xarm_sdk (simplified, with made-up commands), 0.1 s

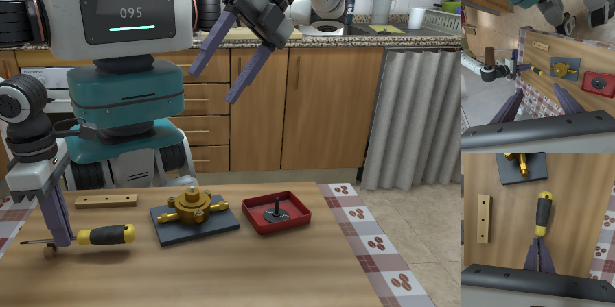R 398 -236 49, 2 5 -100, 90 -43 0, 5. L 435 53 298, 1 -64 -77, -1 76 -64, 80. Base. Camera 1007 -244 484, -77 45 -45, 50 87 0
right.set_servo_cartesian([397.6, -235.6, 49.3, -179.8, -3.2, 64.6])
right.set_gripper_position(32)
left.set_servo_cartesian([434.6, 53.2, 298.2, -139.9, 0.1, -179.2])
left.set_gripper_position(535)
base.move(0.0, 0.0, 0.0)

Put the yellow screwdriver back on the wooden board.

right.set_servo_cartesian([396.9, -235.7, 40.0, -179.7, -3.2, 64.6])
right.set_gripper_position(0)
left.set_servo_cartesian([434.6, 52.9, 298.2, -139.9, 0.1, -179.2])
base.move(-0.2, 0.0, 0.0)
